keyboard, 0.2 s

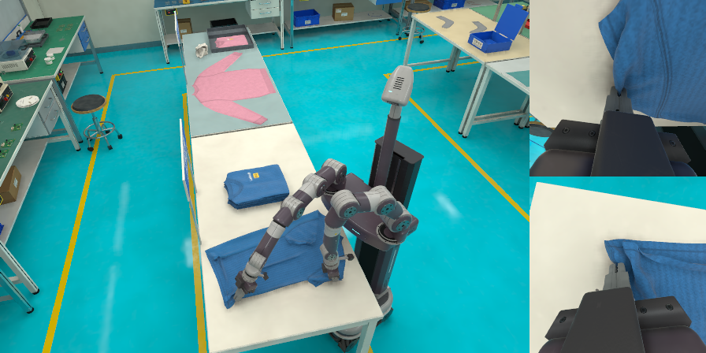R -189 1516 906, -45 85 -27, -55 -2 84, 3. L 261 1518 996, 20 98 4, 1 -4 100, 4. Base. Camera 1536, -3 66 75, 100 4 0

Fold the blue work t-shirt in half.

L> x4
